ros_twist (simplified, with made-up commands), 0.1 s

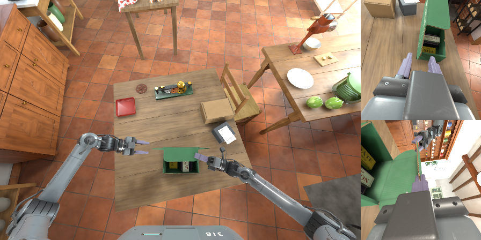R 297 -91 226, 34 94 2, -6 0 100, 2. L 344 200 210, 0 -82 -58, -100 0 0, 45. Base. Head 0 69. Camera 216 0 986, 36 0 -93, 0 -100 0

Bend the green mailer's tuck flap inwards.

right_twist: {linear: {x: 0.011, y: 0.004, z: 0.071}, angular: {x: 0.01, y: 1.50, z: 0.03}}
right_gripper: {position: 0.034}
left_twist: {linear: {x: 0.000, y: 0.000, z: 0.000}, angular: {x: 0.00, y: 0.00, z: 0.00}}
left_gripper: {position: 0.045}
cmd_vel: {linear: {x: 0.000, y: 0.000}, angular: {z: 0.00}}
head: {pan: 0.00, tilt: 0.00}
